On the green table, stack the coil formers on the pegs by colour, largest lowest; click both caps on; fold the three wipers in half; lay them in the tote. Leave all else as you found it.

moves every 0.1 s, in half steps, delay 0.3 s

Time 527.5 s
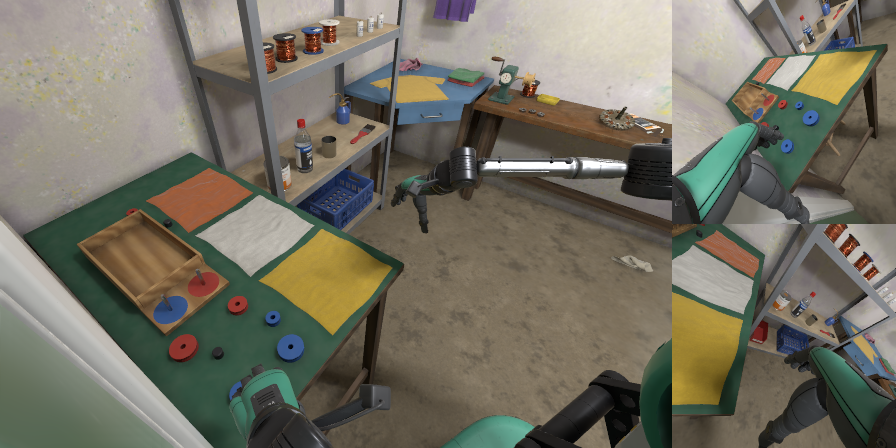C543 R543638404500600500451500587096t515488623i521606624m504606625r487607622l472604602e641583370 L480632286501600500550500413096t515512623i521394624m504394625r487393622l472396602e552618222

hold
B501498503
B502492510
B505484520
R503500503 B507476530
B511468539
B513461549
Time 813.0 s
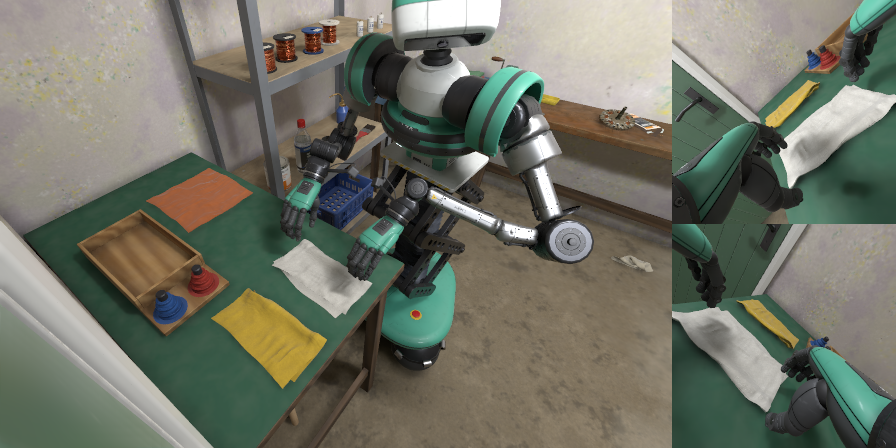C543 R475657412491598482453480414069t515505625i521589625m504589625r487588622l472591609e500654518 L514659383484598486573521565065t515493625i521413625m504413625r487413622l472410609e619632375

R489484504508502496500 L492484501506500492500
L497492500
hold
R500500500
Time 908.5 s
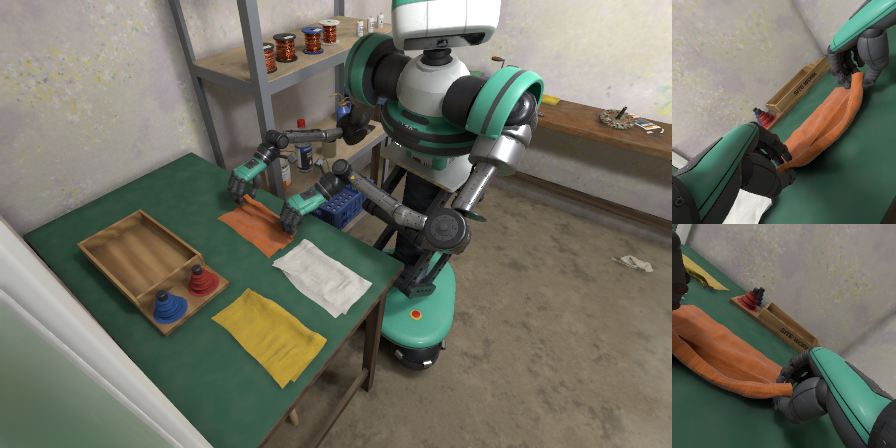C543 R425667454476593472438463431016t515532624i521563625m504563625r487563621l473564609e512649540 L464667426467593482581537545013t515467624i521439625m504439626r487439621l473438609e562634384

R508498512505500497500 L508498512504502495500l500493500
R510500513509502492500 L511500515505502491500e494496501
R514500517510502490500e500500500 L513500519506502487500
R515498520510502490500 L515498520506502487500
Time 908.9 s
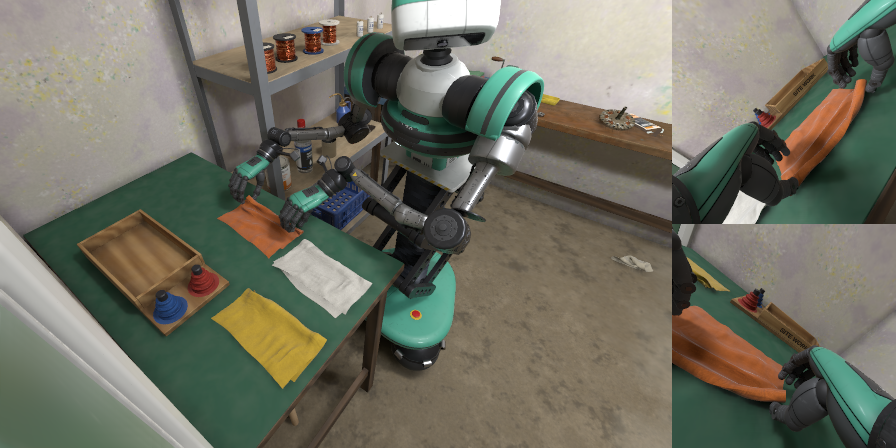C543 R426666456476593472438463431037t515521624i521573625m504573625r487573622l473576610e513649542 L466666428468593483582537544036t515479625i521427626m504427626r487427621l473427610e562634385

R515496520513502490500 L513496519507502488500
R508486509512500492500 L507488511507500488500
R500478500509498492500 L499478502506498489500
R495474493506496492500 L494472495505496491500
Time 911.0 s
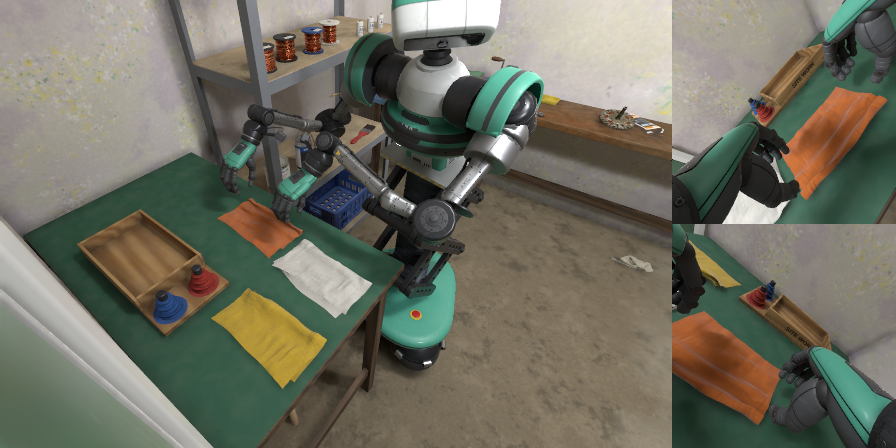C543 R425653455493599492438489422040t515519624i521574625m504574625r487575622l473577609e491644537 L465653427491599495585511552040t515481625i521426626m504426626r487425621l473424610e553628386

R481532479496500502500 L478530474498498506500
R481532482495500503500 L478530474
R487534487 L483536480497498503500
R495538493 L492540488
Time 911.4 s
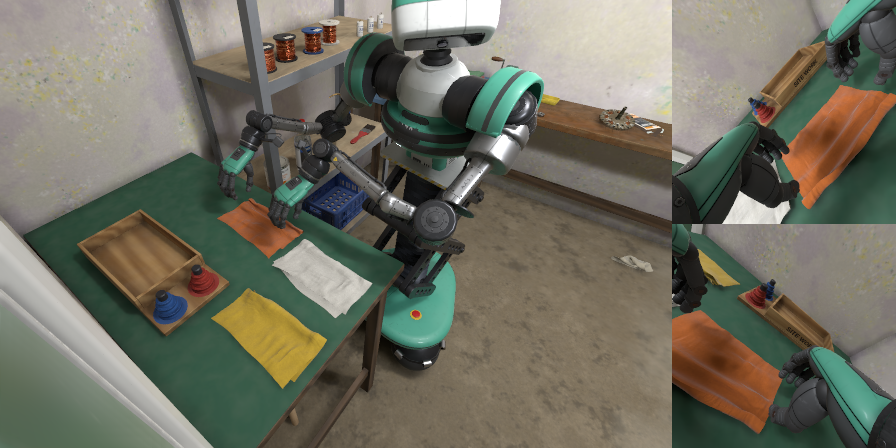C543 R423658452492599490438487422040t515519624i521574625m504574625r487575622l473577609e491645535 L461657423489599493584513552040t515481625i521426626m504426626r487425621l473424610e554629386

R500532497 L497534495499500502500
R500524500 L498526499
R500512500 L500514500
R500506500
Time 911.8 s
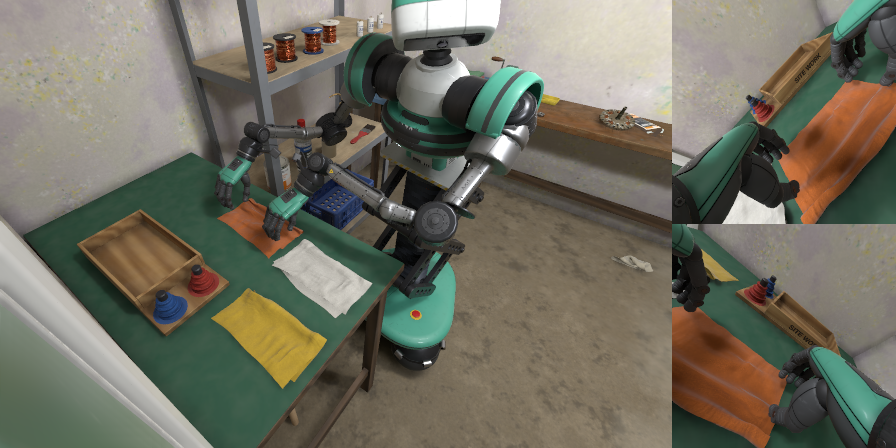C543 R420665449491599488439485423040t515519624i521574625m504574625r487575622l473577609e492646533 L458664419487599492583515553040t515481625i521426626m504426626r487425621l473424610e555630387

hold
hold
hold
R500500500 L501502498
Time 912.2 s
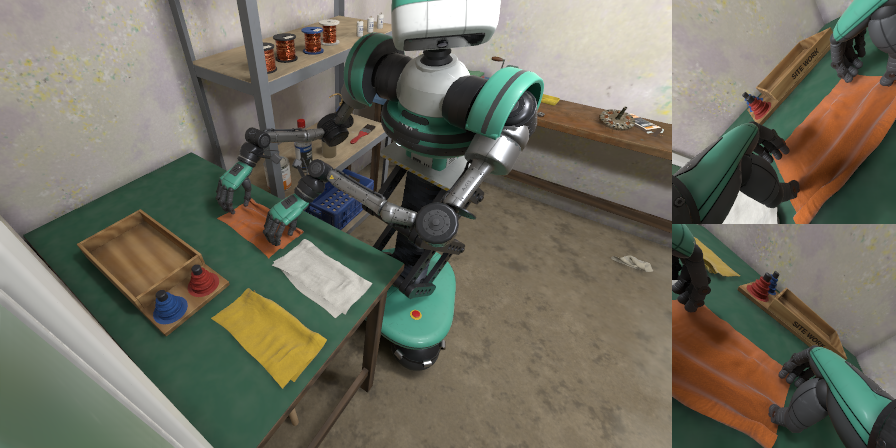C543 R420668448491599488439485423040t515519624i521574625m504574625r487575622l473577609e494647533 L457668419487599492583516553040t515481625i521426626m504426626r487425621l473424610e556632387

R500502500 L500504500
R500504500 L500506500
R502506501 L502504501
R502506501 L502504501
R500504500 L500504500
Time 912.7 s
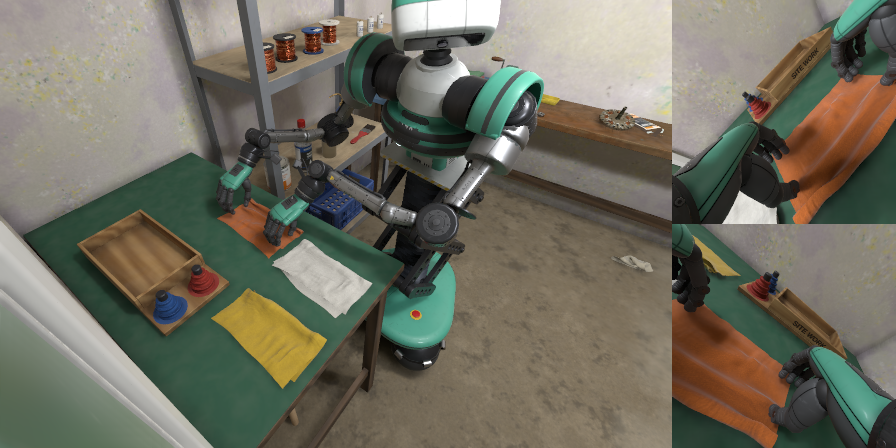C543 R420668448491599488439485423040t515519624i521574625m504574625r487575622l473577609e494647533 L457669419487599492583516553040t515481625i521426626m504426626r487425621l473424610e556632387

R500504500 L500504500
R500504500 L500504500
R500506500 L500506500
L500506500
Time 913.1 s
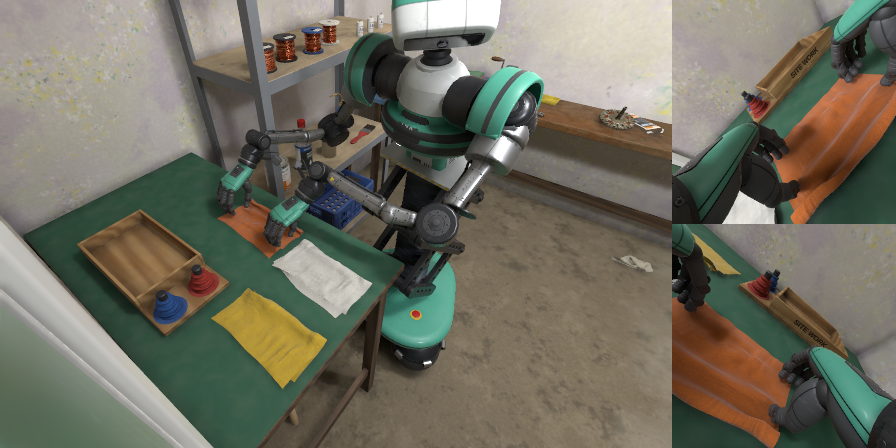C543 R420670449491599488439485423040t515519624i521574625m504574625r487575622l473577609e494647533 L458670419487599492583516553040t515481625i521426626m504426626r487425621l473424610e556632387

hold
R500504500
R503504503 L502506501
R505504507 L503506505
R508504509t501499501 L510506510t501501500
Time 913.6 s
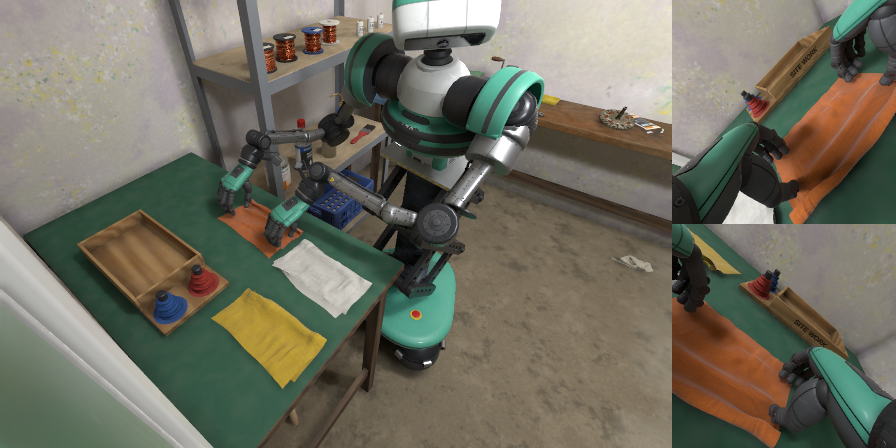C543 R420670449491599488439485423040t515519624i521574625m504574625r487575622l473577609e494647533 L458670419487599492583516553040t515480624i521426626m504426626r487425621l473424610e556632388

R511504515 L511504515
R513504519t501496501 L515504520t502504500
R515504520 L516504521t502506501
R516504521t500493501 L516504521
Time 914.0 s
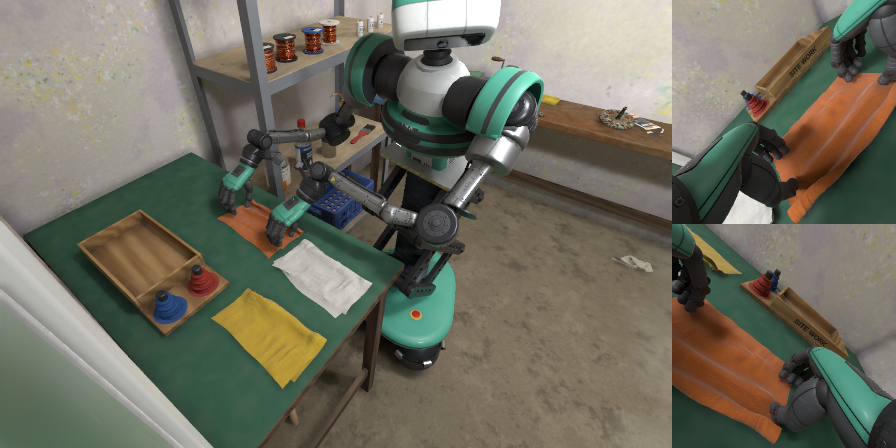C543 R421670450491599488439485423036t515523624i521574625m504574625r487575622l473577609e495647534 L459670420487599492583516553036t514477624i521426626m504426626r487425621l473424610e556633388

R516506521t500492501 L516504521t502507501
R515506520t499491501 L515504520t501508501
R513504519 L513504519
R511506515t499490501 L510504516t501509501
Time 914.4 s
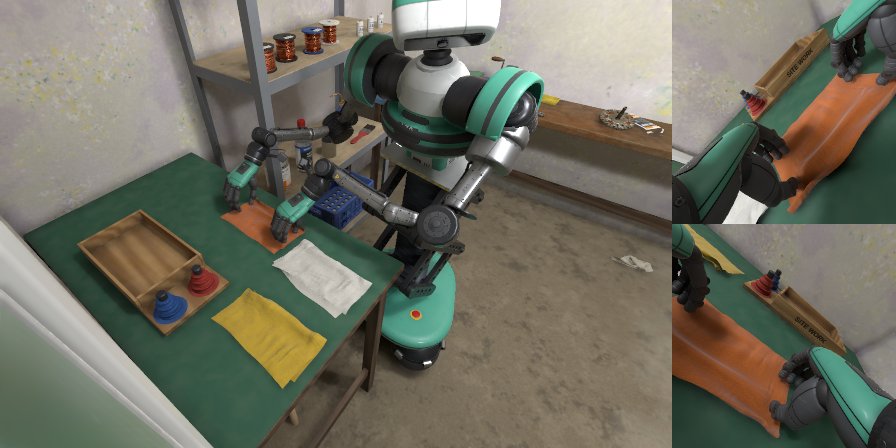C543 R424670454491599487439484423036t516524624i521574625m504574625r487575622l473577609e498647538 L462670424487599492583516553036t515477624i521426626m504426626r487425621l473424610e557634389

R508506512t499490501 L508506512
L506506508t501509501
Rt499490500
Rt499490500 Lt502509501
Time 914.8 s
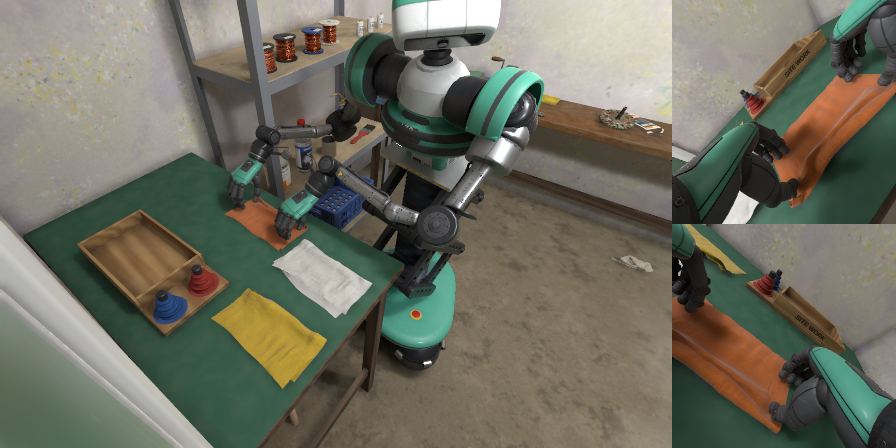C543 R426670456491599487439484423037t516522624i521574625m504574625r487575622l473577609e501646541 L464670427486599492583516553038t515479624i521426626m504426626r487425621l473424610e558635390

Rt499490500
Lt502510501
L500506503
hold
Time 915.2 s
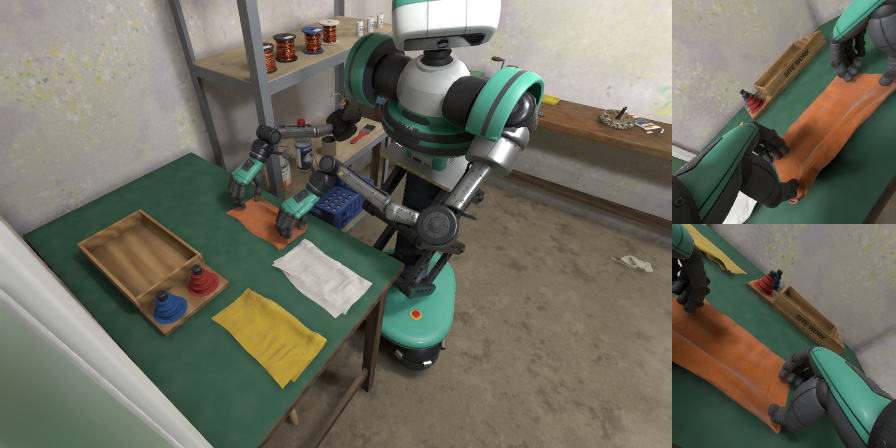C543 R427670457491599487438484423041t515519624i521574625m504574625r487575622l473577609e502646541 L464670427487599492583516553039t515479624i521426626m504426626r487425621l473424610e558635390

L500504503t501510501
R502498501t499493501 L500498503
R500490500503500500500 L502490501501500498500
R497478495503500500500t499495500 L497478497503500497500
R492470488504498498500t500502500 L494468492503498497500t500502500
R487466484505498497500t501506500 L489464485503498497500t499494500
R483468480505498497500t501507500 L488468480502498494500t499493499
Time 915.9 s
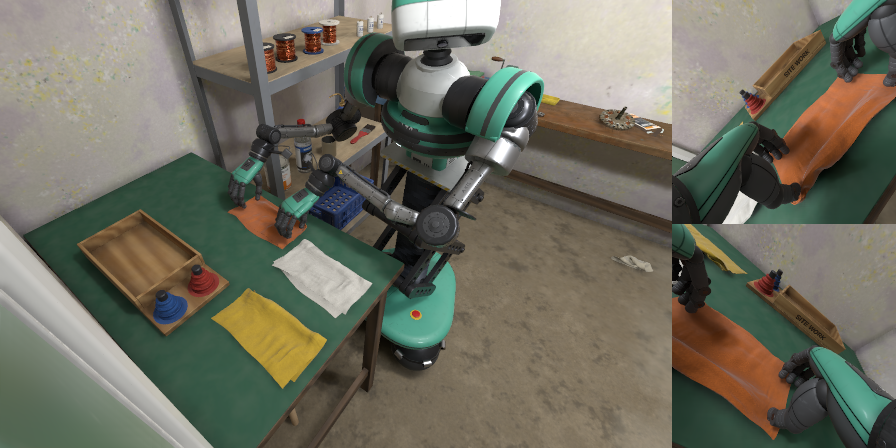C543 R427669457491599488438485423046t514513625i521574625m504574625r487575622l473577609e501646541 L464669428487599492583515553046t516486625i521426626m504426626r487425621l473424610e558635390

R482470478505496497500 L485470474502496494500t499494499
R482472478505496497500 L485470477504496495500
R486478483504498495500 L487476481504498495500t500499500
R489482488 L490482487503498497500t500499500
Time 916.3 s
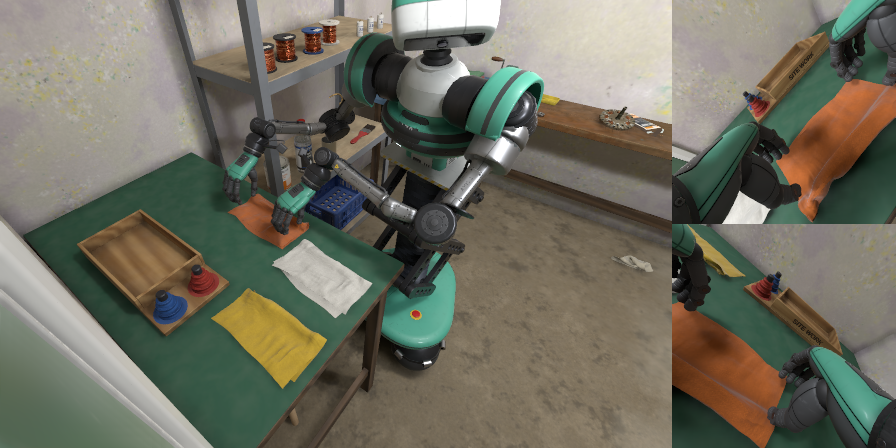C543 R424663454493599492439489421042t515517625i521574625m504574625r487575622l473577609e494645538 L462663425490599494583511554043t515484625i521426626m504426626r487425621l473424610e555633389

R495490493 L495490493
hold
hold
hold
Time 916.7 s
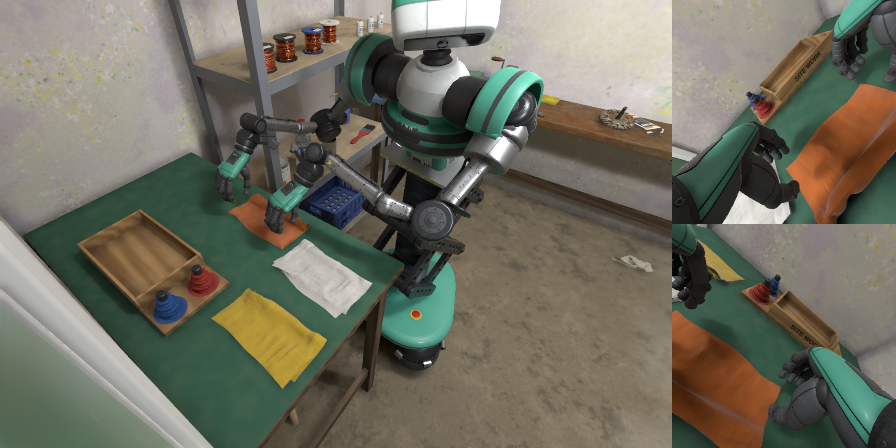C543 R421658451496600494440493420040t515519625i521574625m504574625r487575622l473577609e487643534 L460658421494600496582507556041t515481624i521426626m504426626r487425621l473424610e553630389

Re507508485
Re518524466
Re528534448
Re530534442
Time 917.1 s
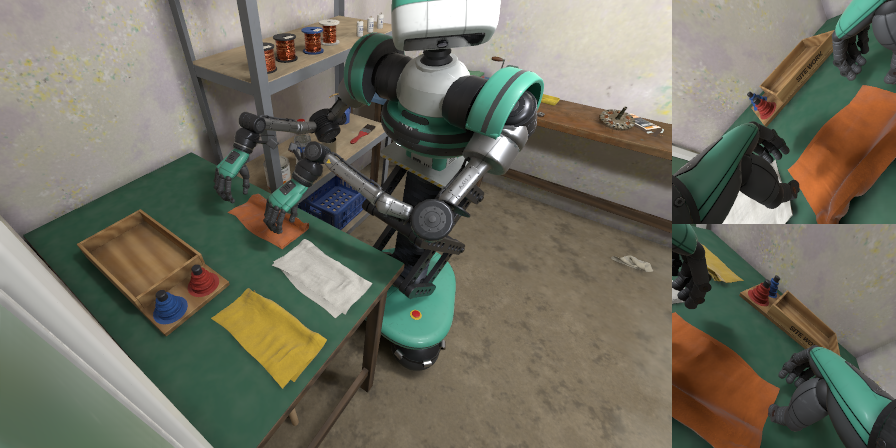C543 R421658450496600494440493420040t515519625i521574625m504574625r487575622l473577609e486643534 L460658421494600496582507556040t515481624i521426626m504426626r487425621l473424610e553630389

Re530530439
Re526524444
R502502501
hold
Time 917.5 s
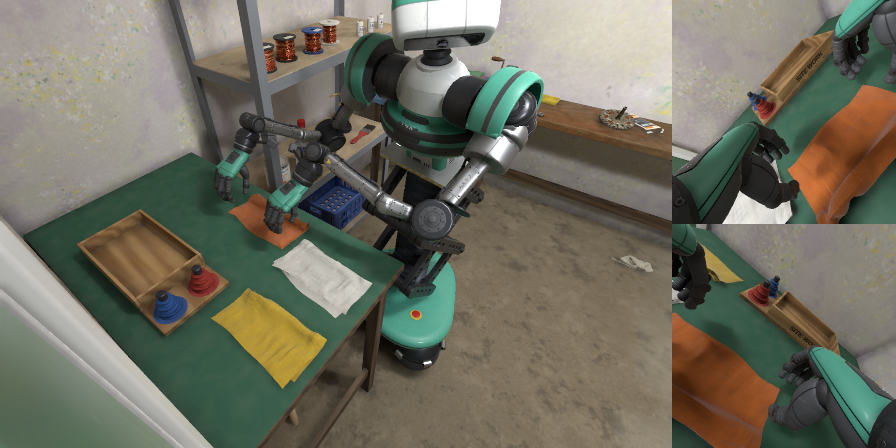C543 R421658450496600494440493420040t515519625i521574625m504574625r487575622l473577609e491648525 L460658421494600496582507556040t515481624i521426626m504426626r487425621l473424610e553630389

R500500500
hold
hold
R506502505502498501500t500503500i500497500m500497500r500497500l500498500 L505502507t500497500i500503499m500503499r500503500l500502500e500496497
R513502513503498503500t500507499m500498500l500497500 L509504515503502500500t500494499i500504499
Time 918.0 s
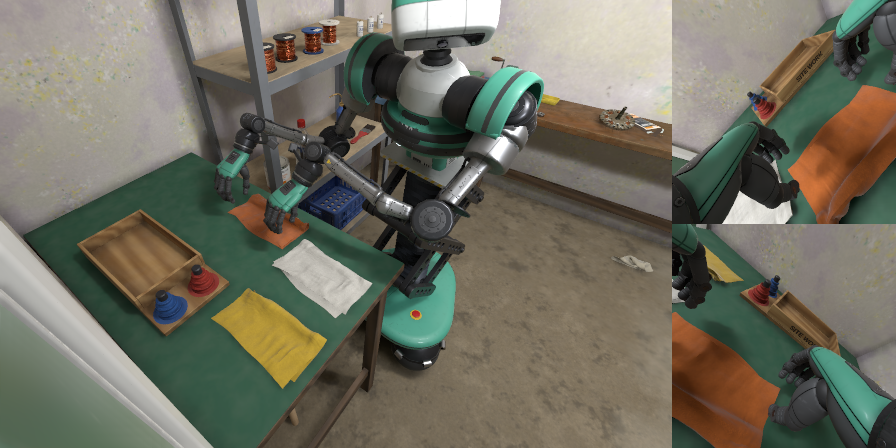C543 R421658450496600494440493420040t515519625i521574625m504574625r487575622l473577609e495652518 L460658421494600496582507556040t515481624i521426626m504426626r487425621l473424610e553630389

R522504521505498504500t500503500i500498500m500498500r500498500l500499500 L514506524504504501500t500498500i500502500m500502500r500501500l500500499
R528506526505498504500l500499500 L519508531506504502500t500496500i500502500m500501500r500501500l500501500
R530508527503498505500 L520508535506504505500t501488498i500506499m500503499l500501500
R528508529503498505500t500499500e536506522 L520508535506504505500t500501500i500499500m500500501
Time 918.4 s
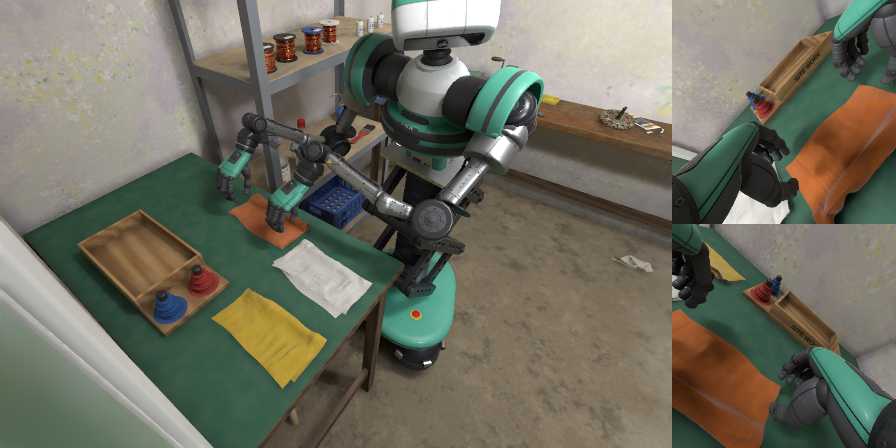C543 R423658452494600495441493419033t515523624i521571625m504572625r487572622l472575609e496652519 L461658423494600497583507556034t515477624i521429625m504428625r487428621l473425610e553630389

R530508530506498505500 L520508535505504504500i500498501m500499501
R528508529506498505500 L520508532506504502500
R528510526505498504500 L519512531506504502500i500499500
R523514522502498504500 L517518527506502502500
